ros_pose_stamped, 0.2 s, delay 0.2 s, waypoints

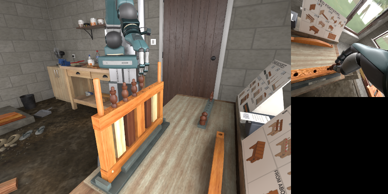R 531 311 1106, -1 0 -100, 85 52 0, 9, tips 15 34 124, 21 56 125, 4 59 125. Base. Camera 1042 437 1199, -92 -21 -34, -21 98 -2
pose: {position: {x: 0.5311, y: 0.3108, z: 1.1059}, orientation: {x: -0.489, y: -0.872, z: 0.000, w: 0.003}}
gripper: {position: 0.0089}
thumb: {thumb_x: 0.0153, thumb_y: 0.0335, thumb_z: 0.1243}
index: {index_x: 0.0207, index_y: 0.0563, index_z: 0.1247}
middle: {middle_x: 0.0036, middle_y: 0.0586, middle_z: 0.1253}
base: {forward: 0.0000, left: 0.0000, turn_left: 0.000}

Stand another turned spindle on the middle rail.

pose: {position: {x: 0.5306, y: 0.3129, z: 1.0959}, orientation: {x: -0.472, y: -0.882, z: 0.009, w: -0.007}}
gripper: {position: 0.0000}
thumb: {thumb_x: 0.0159, thumb_y: 0.0457, thumb_z: 0.1205}
index: {index_x: 0.0206, index_y: 0.0524, index_z: 0.1231}
middle: {middle_x: 0.0042, middle_y: 0.0517, middle_z: 0.1224}
base: {forward: 0.0000, left: 0.0000, turn_left: 0.001}
